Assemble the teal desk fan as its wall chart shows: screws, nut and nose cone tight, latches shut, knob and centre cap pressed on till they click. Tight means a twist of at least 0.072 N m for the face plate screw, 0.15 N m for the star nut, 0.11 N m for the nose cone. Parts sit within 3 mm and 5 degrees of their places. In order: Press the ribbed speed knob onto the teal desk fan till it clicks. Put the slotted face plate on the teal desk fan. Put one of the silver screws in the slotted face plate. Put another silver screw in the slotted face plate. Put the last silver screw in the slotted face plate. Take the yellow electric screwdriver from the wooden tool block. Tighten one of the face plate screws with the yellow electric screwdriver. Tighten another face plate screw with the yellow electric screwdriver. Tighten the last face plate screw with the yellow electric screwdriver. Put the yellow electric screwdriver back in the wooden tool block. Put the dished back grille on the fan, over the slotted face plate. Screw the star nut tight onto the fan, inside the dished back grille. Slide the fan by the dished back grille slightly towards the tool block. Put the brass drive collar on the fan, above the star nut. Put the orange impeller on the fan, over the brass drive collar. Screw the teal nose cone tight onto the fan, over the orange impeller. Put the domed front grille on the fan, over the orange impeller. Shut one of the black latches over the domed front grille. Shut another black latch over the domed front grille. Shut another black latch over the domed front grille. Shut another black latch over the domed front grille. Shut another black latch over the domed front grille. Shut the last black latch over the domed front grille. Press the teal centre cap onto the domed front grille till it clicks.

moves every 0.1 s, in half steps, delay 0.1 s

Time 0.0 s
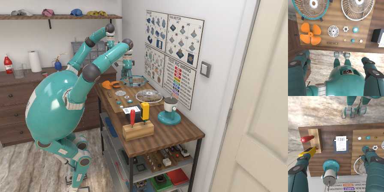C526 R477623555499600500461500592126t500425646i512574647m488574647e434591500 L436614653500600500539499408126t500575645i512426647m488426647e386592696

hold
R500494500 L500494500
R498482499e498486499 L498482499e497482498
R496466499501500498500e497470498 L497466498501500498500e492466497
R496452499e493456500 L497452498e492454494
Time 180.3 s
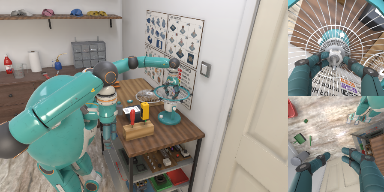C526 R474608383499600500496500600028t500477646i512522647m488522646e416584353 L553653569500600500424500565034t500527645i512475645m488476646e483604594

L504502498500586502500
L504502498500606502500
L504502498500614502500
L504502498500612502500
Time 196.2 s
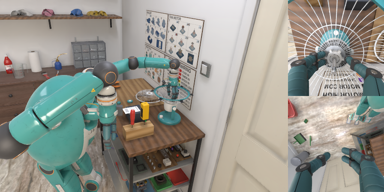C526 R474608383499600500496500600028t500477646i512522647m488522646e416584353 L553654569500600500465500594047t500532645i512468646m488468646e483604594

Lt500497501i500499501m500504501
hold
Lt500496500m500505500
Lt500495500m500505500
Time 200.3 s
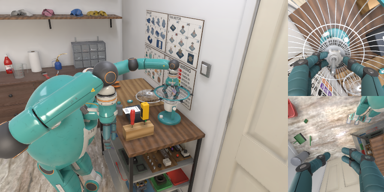C526 R474608383499600500496500600028t500477646i512522647m488522646e416584353 L552655569500600500402500517034t500525644i512473645m488475646e483607594

hold
L502496496t500480493i500512498m500518495
L502492496t500493498i500504499m500506498
Lt500501500i500499500m500499500
Lt500502500i500498500m500498500
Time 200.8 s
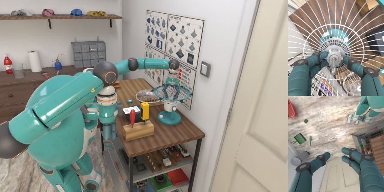C526 R474608383499600500496500600028t500477646i512522647m488522646e416584353 L553655569500600500402500518037t500527645i512473646m488474646e483607594

Lt500502500i500496500m500497500
Lt500502500i500495500m500496500
L500500500t500510500i500490500m500490500
Lt500511500i500493501
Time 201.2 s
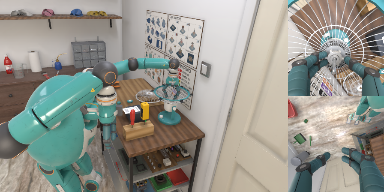C526 R474608383499600500497500600028t500477646i512522647m488522646e416584353 L553654568500600500402500517046t500531645i512468646m488469646e483607594

Lt500508500i500495501m500493500
hold
Li500499500
L500500500500492500500
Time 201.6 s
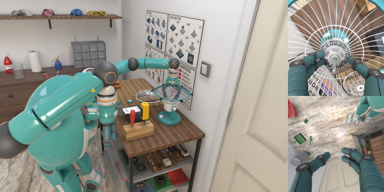C526 R474608383499600500496500600028t500477646i512522647m488522646e416584353 L553654569500600500401500517059t500539645i512463647m488463646e483607594

L500500498500454500500e500492500
L500500496500412500500
L500500496500392498500
L500500496500386498500
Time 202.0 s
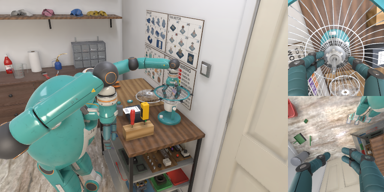C526 R474608383499600500496500600028t500477646i512522647m488522646e416584353 L553654568500600500406500465060t500539645i512462646m488463646e483606594

L502500498500386500500
L502500496500386500500
L504500496502388498500
L504500498502386498500
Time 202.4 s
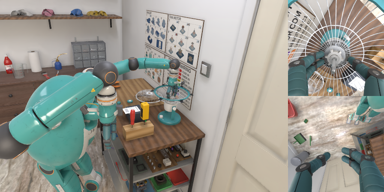C526 R474608383499600500496500600028t500477646i512522647m488522646e416584353 L553654567500600500464500407060t500539645i512462646m488463646e484606593

L504500500500386498500
L504500500500386498500
L504500500500388498500
L504500502500388500500e500492496
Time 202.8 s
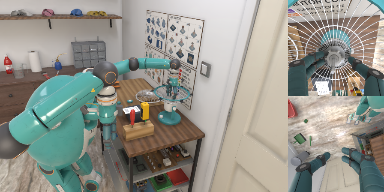C526 R474608383499600500496500600028t500477646i512522647m488522646e416584353 L554654567500600500546500411060t500539645i512462646m488463646e484606593

L504500504500388500500
L502498504500386498500
L502500504500388498500
L502500504500386498500
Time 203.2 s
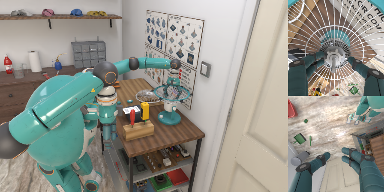C526 R474608383499600500496500600028t500477646i512522647m488522646e416584353 L555654568500600500596500474060t500539645i512462646m488463646e484605592

L500500504500386500500
L500500504500386500500
L498500504500386498500
L498500504502396498500t500496500i500504500m500503500
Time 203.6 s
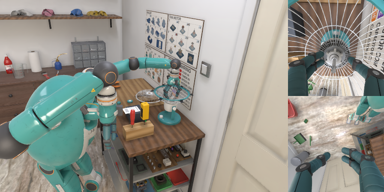C526 R474608383499600500496500600028t500477646i512522647m488522646e416584353 L555654569500600500584500554060t500539645i512462646m488463646e484605593

L498502504500434500500t500493500i500505500m500505500
L500506500500474500500t500497500i500503500m500503500
Lt500492499i500507499m500507499
Lt500501500i500501500m500501500
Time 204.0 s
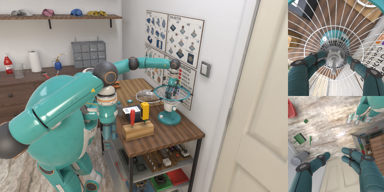C526 R474608383499600500496500600028t500477646i512522647m488522646e416584353 L554655569500600500564499577050t500534645i512467646m488467646e484605593

Li500499500m500499500
Lt500496501i500504501m500504501
Lt500496500
Li500505500m500505500
Lt500495500i500506500m500505500
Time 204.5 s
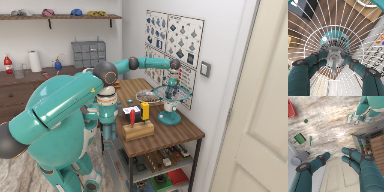C526 R474608383499600500496500600028t500477646i512522647m488522646e416584353 L554655569500600500564499577042t500530645i512470647m488471647e484605593

Li500506500m500506500
Li500506500m500502500
Lt500495499i500505499m500504499
Lt500484495i500513496m500513496
Lt500474490i500520493m500521493
Lt500472488i500522492m500522492
L500500500500524500500t500474489m500521493
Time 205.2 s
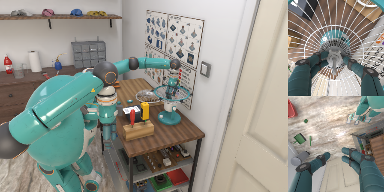C526 R474608383499600500496500600028t500477646i512522647m488522646e416584353 L554655569500600500564500577034t500526645i512474647m488475646e484605593

L502500498500564500500t500480493i500517495m500516495
L502500498500592502500
L502500498500602502500
L500500496500602502500t500477491i500520493m500519494
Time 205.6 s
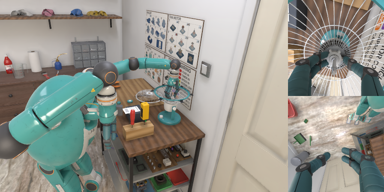C526 R474608383500600500496500600028t500477646i512522647m488522646e416584353 L555655569500600500593500538034t500526645i512474647m488475646e485606592

L500500496500602500500t500475490i500522492m500521493
L500500498500602500500t500472488i500524491m500523492
L500500498500602502500
L498500498500602502500
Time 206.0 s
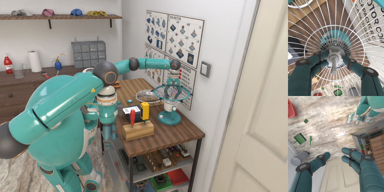C526 R474608383500600500496500600028t500477646i512522647m488522646e416584353 L555655568500600500593500464034t500526645i512474647m488475646e485606592

L498500498500604502500
L498500498500604500500e498494502
L498500500500602500500
L498500500500580502500
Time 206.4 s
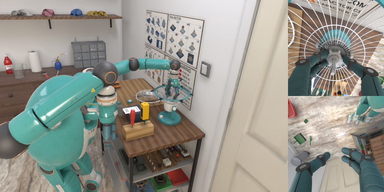C526 R474608383500600500496500600028t500477646i512522647m488522646e416583353 L554655567500600501542500409034t500525645i512474647m488475646e484606593

L500500500500540502500
hold
Lt500475490i500522492m500521493
Lt500473488i500524491m500523492
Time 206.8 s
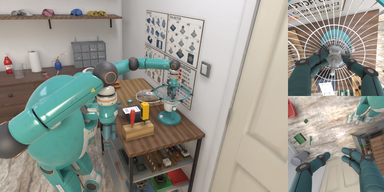C526 R474608383499600500496500600028t500477646i512522647m488522646e416584353 L554655567500600500516500401034t500525645i512474647m488475646e484606593

L502500500500506500500
L502498500500520500500
L500498500500528500500
L500500500500530500500
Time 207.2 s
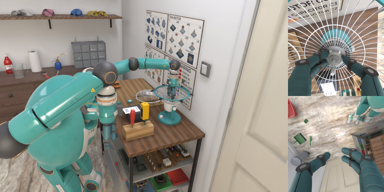C526 R474608383499600500496500600028t500477646i512522647m488522646e416584353 L553655567500600500507500400034t500525645i512474647m488475646e484606593

L500498500500532500500
L500498500500532500500
L500498500500532500500
L500498500500532500500
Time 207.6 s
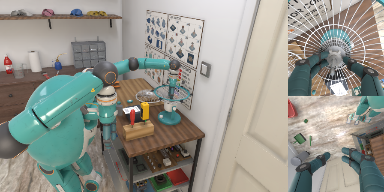C526 R474608383499600500496500600028t500477646i512522647m488522646e416584353 L553655567500600500484500401034t500525645i512474647m488475646e484606593

L500498500500532500500
L500498500500532500500
L502498500500528500500
L502498500500520500500
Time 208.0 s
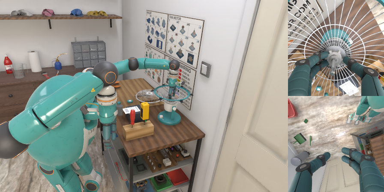C526 R474608383499600500496500600028t500477646i512522647m488522646e416584353 L553655567500600501462501408034t500526645i512474647m488475646e484606594

L500500500500494500500
hold
hold
hold
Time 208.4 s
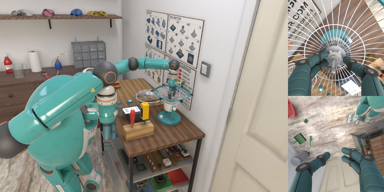C526 R474608383500600500497500600028t500477646i512522647m488522646e416583353 L553655568500600500462501407034t500526645i512474647m488475646e483606594

hold
L500500500500506500500t500476491i500521493m500519494
L500500500500510500500t500480494i500517495m500516496
L500500500500508500500t500479493i500519494m500517495
Lt500476491i500521493m500520494
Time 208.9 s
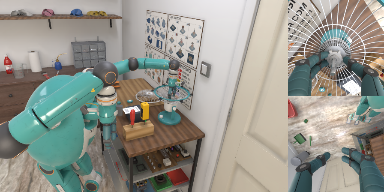C526 R474608383499600500496500600028t500477646i512522647m488522646e416583353 L553655568501600500458501409034t500526645i512474647m488475647e483606594

Lt500473489i500523492m500522493
Lt500472488i500524491m500523492
Lt500478492i500518494m500517495
L500500498500496500500t500493498i500506499m500506499
L500500498500492500500t500501500i500499500m500499500
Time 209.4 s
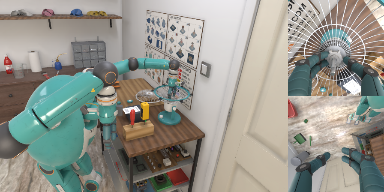C526 R474608383499600500496500600028t500477646i512522647m488522646e416584353 L553655568500600500459500409035t500526645i512474647m488475647e483606594

L500502500t500502500i500498500m500498500
L500506500t500502500i500498500
Lt500497500i500504499m500504499
Lt500487497i500512497m500512497
Lt500477492i500520494m500520494
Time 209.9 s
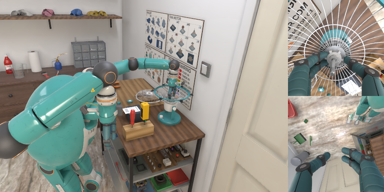C526 R474608383499600500496500600028t500477646i512522647m488522646e416583353 L553655567500600500461500408035t500526645i512474646m488474646e483606594

Lt500472489i500524492m500524492
Lt500473489
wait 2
L500502500
L500498500
L500496500
L500494500
L500490500
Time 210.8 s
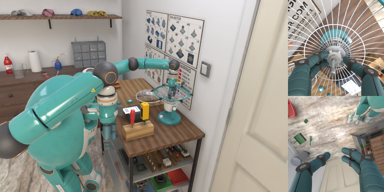C526 R474608383499600500496500600028t500477646i512522647m488522646e416584353 L553655568500600500461500408034t500526644i512474646m488475646e483606594

L500488500
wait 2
L500486498
L500484498
L500482498
L500484498
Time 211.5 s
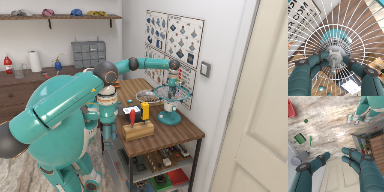C526 R474607383500600500496500600028t500477646i512522647m488522646e416583353 L553653568501600500462500408021t500517642i512479645m488479646e483605594

Lt500488495i500515495m500515495
Lt500491497i500509498m500509498
Li500507499m500508499
Lt500491497i500506499m500508498
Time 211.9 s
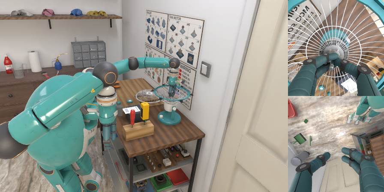C526 R474608383499600500497500600028t500477646i512522647m488522646e416583353 L553652567501600500461500408000t500502637i512498640m488497641e484605593

L500500500500500500500t500489496i500507498m500510497
Lt500488495i500508497m500510496
Lt500488494i500509496m500511495
Lt500487494i500510496m500512495
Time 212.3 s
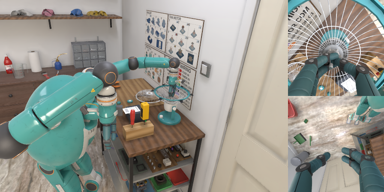C526 R474608383499600500496500600028t500477646i512522647m488522646e416584353 L553651566501600500461500408000t500501639i512498642m488498643e484605593

L502504504
Lt500494497i500504498m500505497
Lt500512503i500487503m500488502
Lt500528505i500476504m500477503
Lt500529506m500478504
Lt500522503i500479502m500478502
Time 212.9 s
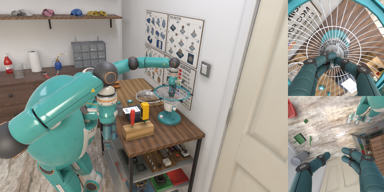C526 R474608383499600500496500600028t500477646i512522647m488522646e416584353 L553652567501600500461500408016t500517643i512484645m488485645e484605593

Lt500510501i500487501m500486501
Lt500503500i500493500m500493500
hold
L500492502
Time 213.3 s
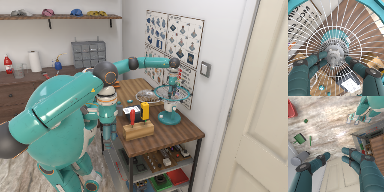C526 R474608383499600500496500600028t500477646i512522647m488522646e416584353 L553652567501600500461500408046t500532645i512469646m488469647e484605593

L500480504
L500464502
L500452500
L500446498
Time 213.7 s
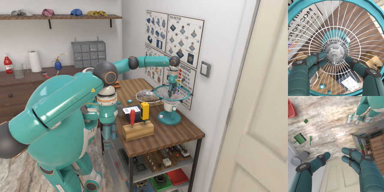C526 R474608383499600500496500600028t500477646i512522647m488522646e416584353 L553646567501600500461500408046t500532645i512469646m488469647e484602592

L500446500
L500464500
L500484500
hold
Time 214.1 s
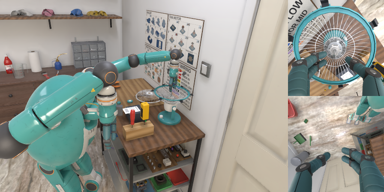C526 R474608383499600500497500600028t500477646i512522647m488522646e416584353 L553637567501600500461500408046t500532645i512469646m488469647e485599591

L500500500502498500500
hold
L500500500500500500500
hold
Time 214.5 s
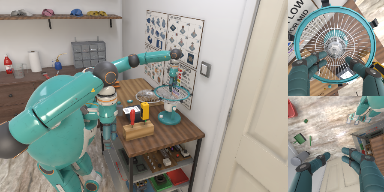C526 R474608383499600500496500600028t500477646i512522647m488522646e416584353 L553637567500600501462501408046t500532645i512469646m488469647e485599591

hold
B500500505
B500500515
B501501527
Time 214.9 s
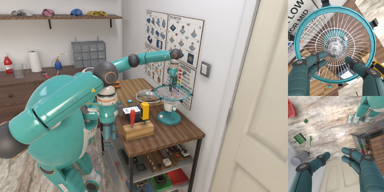C526 R475608384500600500496500600028t500477646i512522647m488522646e418584353 L552637569500600501462501407046t500532645i512469646m488469647e483599592

B501501539
B501502551
B501502560
B501502567
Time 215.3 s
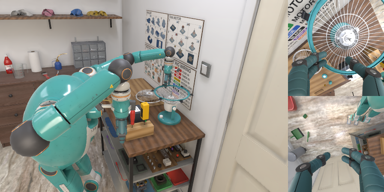C526 R488608395499600500483500599028t500477646i512522647m488522646e438584358 L541637588500600501475501403046t500532645i512469646m488469647e467599604

B501502572
B501502576
B501503577
B501503577
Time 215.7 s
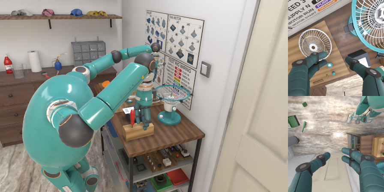C526 R507608417499600500462500592028t500477646i512522647m488522646e466584370 L516637617500600501496501400046t500532645i512469646m488469647e440599617

B501502575
B501502569
B501502562
B501502553
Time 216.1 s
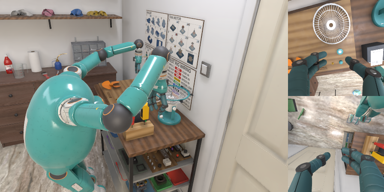C526 R520608443500600499443500582028t500477646i512522647m488522646e489583388 L486637640500600501518501402046t500532645i512469646m488469647e413599623

B501501543
B500501532
B500500520
hold
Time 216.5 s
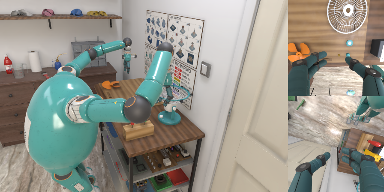C526 R524608458500600499434500575028t500477646i512522647m488522646e499584398 L467637650500600501529501404046t500532645i512469646m488469647e399599624

hold
hold
hold
hold
